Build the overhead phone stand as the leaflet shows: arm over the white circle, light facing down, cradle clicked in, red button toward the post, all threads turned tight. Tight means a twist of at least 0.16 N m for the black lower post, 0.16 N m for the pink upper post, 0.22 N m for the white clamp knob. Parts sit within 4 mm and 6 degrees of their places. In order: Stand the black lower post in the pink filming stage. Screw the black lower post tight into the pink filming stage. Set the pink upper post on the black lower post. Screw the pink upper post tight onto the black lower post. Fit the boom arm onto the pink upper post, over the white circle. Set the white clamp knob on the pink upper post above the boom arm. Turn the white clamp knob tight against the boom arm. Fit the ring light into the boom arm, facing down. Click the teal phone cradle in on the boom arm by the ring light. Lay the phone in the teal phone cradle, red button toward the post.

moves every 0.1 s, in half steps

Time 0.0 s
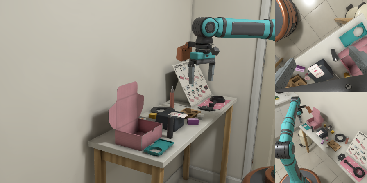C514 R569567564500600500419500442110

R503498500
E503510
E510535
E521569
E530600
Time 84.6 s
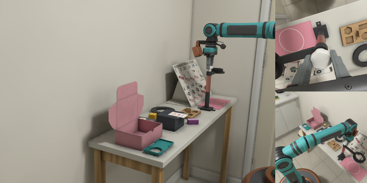C514 R613574705500600500435500424038

R502498499500642500500
R501498498500640500500
R503498499500640500500
R502498499500640500500
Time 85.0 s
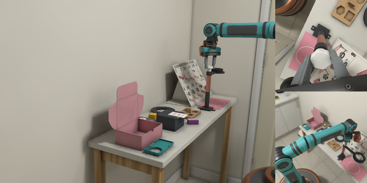C514 R613574705500600500400500491038

R502498500500642500500
R502498500500642500500
R502498499500642500500
R502498499502640499500
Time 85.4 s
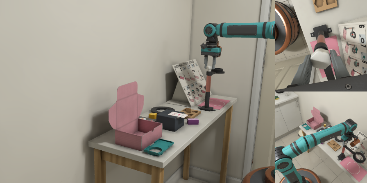C514 R613574705500600500423500564038

R502498499502640499500
R501498498500640500500
R503498499500642500500
R503498499500642500500
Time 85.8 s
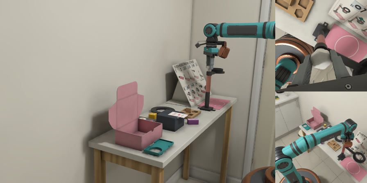C514 R613574705500600500489500599038

R502498500500634500500
R502498500500598500500
R502498499500556500513
hold
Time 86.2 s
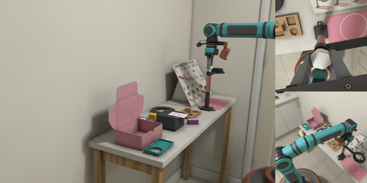C514 R613575706500600500548500588050

hold
hold
R502498499500492500500
R502498499500456500500
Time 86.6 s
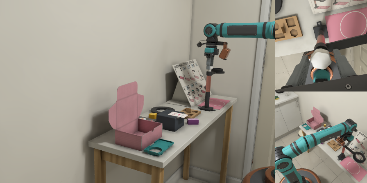C514 R613575706500600500550500587051

R502498499500414500500
R502498499500380500500
R501496497500364500500
R502496498500360500500
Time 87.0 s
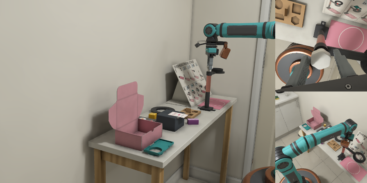C514 R613575706500600500508500600051

R502498498500360500500
R502498498500360500500
R503498499502360501500
R501498498502358501500
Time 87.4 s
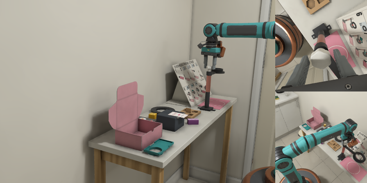C514 R613575706500600500429501570051

R501498499501358501500
R502498499500358500500
R502498499500360500500
R502498500500360500500
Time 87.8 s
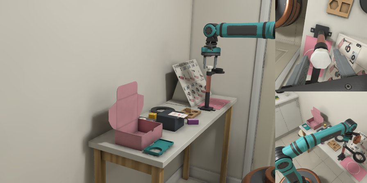C514 R613575706500600500400500499051

R502498498500360500500
R502498498500360500500
R501498498499358502500
R501496498499358502500
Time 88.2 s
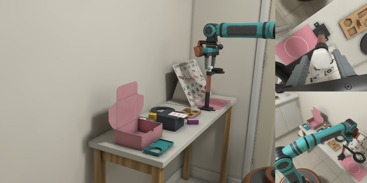C514 R613575705500600500429500430051

R501496499499358501500
R502496499500360500500
R502498499500360500500
R502498500500360500500
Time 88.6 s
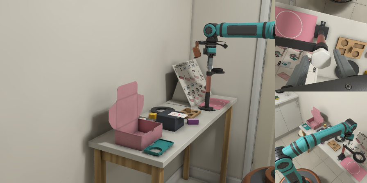C514 R613574705500600500499500400051

R502498500500358500500
R502498498500358500500
R503498499500360500500
R501498498500360500500
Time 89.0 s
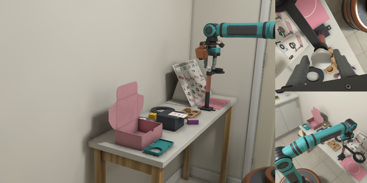C514 R613574706500600500570500428051

R501498499500360500500
R502498499500358500500
R502498499500358500500
R502498500500358500500
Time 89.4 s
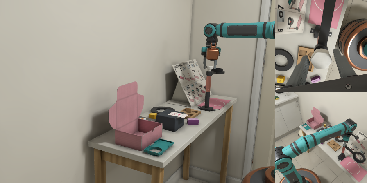C514 R613574706500600500600500498051

R502498498500366500500
R502498498500402500500
hold
hold
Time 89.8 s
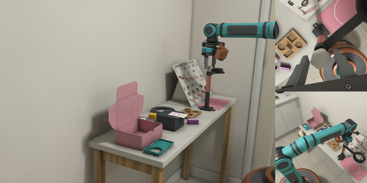C514 R613575705500600500583500555051

R501498498500496500482
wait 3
R501498498500500500500
R501498498500500500493
R503498499500500500504
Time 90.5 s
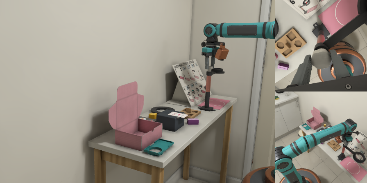C514 R613575705500600500582500557038

hold
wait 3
R501498498500544500500
R501498498500586500500
R501498498500624500500
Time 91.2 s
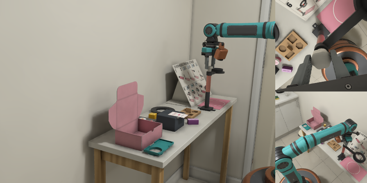C514 R613575705500600500591500542038

R503498499500636500500
R502498499500640500500
R502498500500640500500
R502498500500640500500
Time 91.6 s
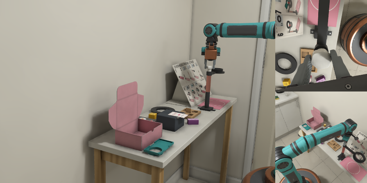C514 R613575705500600500597500477038

R502498499500640500500
R502498499500642500500
R502498499500642500500
R501498498500642500500
